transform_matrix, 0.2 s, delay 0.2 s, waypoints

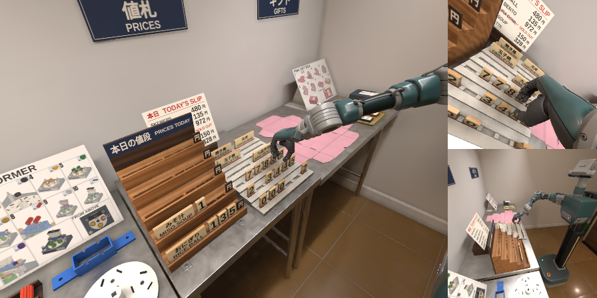R 527 -231 70, 12 1 -99, 99 1 12, 22, tips 15 28 124, 24 65 125, 6 66 125, -10 40 66, -21 39 59. Base. Camera 152 292 519, 68 -49 -54, -63 -77 -9
matrix: -0.014 0.993 0.117 0.527 1.000 0.013 0.008 -0.231 0.006 0.117 -0.993 0.070; gripper: 0.022; thumb: 0.015 0.028 0.124; index: 0.024 0.065 0.125; middle: 0.006 0.066 0.125; ring: -0.010 0.040 0.066; little: -0.021 0.039 0.059
base: 0.000 0.000 0.000

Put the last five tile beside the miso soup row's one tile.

matrix: -0.005 0.993 0.118 0.528 1.000 0.005 0.000 -0.306 -0.001 0.118 -0.993 0.051; ring: -0.010 0.040 0.065; little: -0.021 0.039 0.058
